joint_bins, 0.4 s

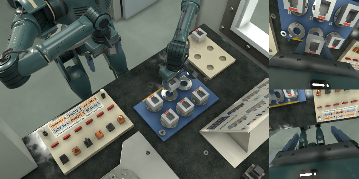R joints 107 40 -83 123 -69 97 -94, 333 -117 256, 0 0 -100, 0 -100 0, 110. L joints 91 20 -97 81 92 -84 56, 511 68 106, -1 1 -100, -8 -100 -1, 51. Torso joints 419. Base. Camera 904 -462 1085, -41 34 -85, 67 74 -2

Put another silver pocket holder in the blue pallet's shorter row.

128 128 128 128 128 128 128 255 124 123 127 121 125 131 127 95 128 128 128 128
